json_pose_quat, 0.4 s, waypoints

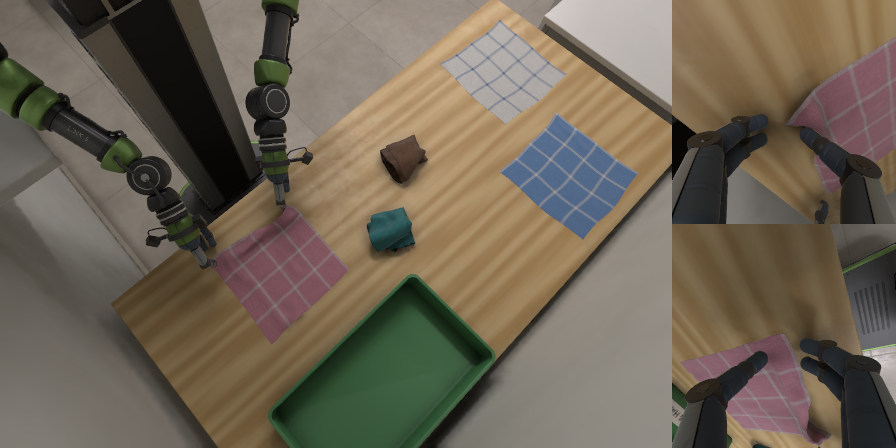R 290 -209 816, 29 3 -96, -90 34 -26, 35, tips 0 -26 145, 12 25 146, -12 25 147. L 293 12 816, 24 -18 -96, 77 -56 29, 34, tips 0 26 145, 12 -25 146, -12 -25 147. Base. Camera 675 -167 1750, -24 23 -94, 68 74 1
{"right": {"position": [0.290, -0.209, 0.816], "rotation": [0.127, -0.570, 0.808, -0.074], "gripper": 0.035, "thumb": [0.000, -0.026, 0.145], "index": [0.012, 0.025, 0.146], "middle": [-0.012, 0.025, 0.147]}, "left": {"position": [0.293, 0.012, 0.816], "rotation": [0.133, 0.882, 0.447, 0.066], "gripper": 0.034, "thumb": [0.000, 0.026, 0.145], "index": [0.012, -0.025, 0.146], "middle": [-0.012, -0.025, 0.147]}, "base": [0.000, 0.000, 0.000]}

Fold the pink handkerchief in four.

{"right": {"position": [0.281, -0.210, 0.829], "rotation": [0.084, -0.574, 0.813, -0.048], "index": [0.012, 0.026, 0.146], "middle": [-0.012, 0.026, 0.147]}, "left": {"position": [0.283, 0.011, 0.829], "rotation": [0.086, 0.846, 0.524, 0.042], "gripper": 0.035, "index": [0.012, -0.026, 0.147], "middle": [-0.012, -0.026, 0.147]}}
